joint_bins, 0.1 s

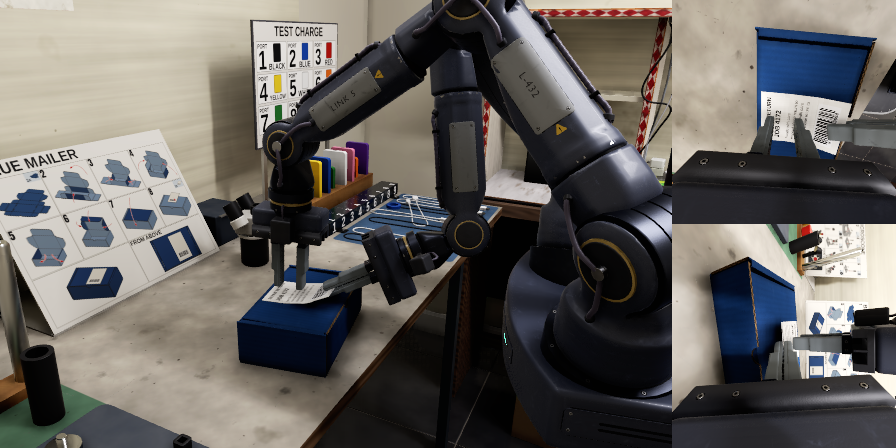R joints -37 60 1 130 28 -71 -100, 445 41 91, 87 27 -41, 42 0 91, 0. L joints -47 58 -43 85 20 53 -85, 515 41 96, 3 0 -100, -100 1 -3, 26. Torso joints 469. Base. Camera 233 802 469, 25 -91 -33, -96 -27 1

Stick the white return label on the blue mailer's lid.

128 128 128 128 128 128 128 0 130 130 130 129 128 125 127 61 128 128 128 128
